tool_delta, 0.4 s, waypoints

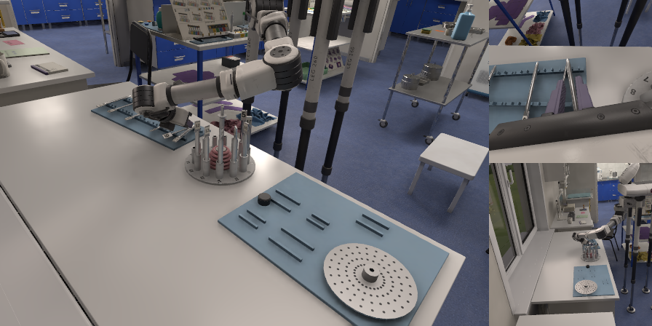R -157 470 970, 34 61 72, 91 -1 -42, 19. Base. Camera 529, 4 53 85, 100 -7 0

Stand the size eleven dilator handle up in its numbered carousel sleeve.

R476498517500500500497 B500500500
